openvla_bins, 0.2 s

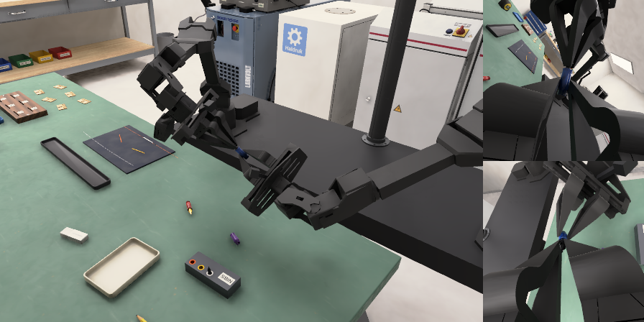R -23 -34 769, 73 64 24, -31 63 -71, 5. L 9 -9 771, -57 -48 66, 64 -77 -1, 11. Camera 587, 0 -85 -53

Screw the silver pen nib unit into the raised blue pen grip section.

128 128 128 187 180 147 0 128 128 127 128 127 128 27
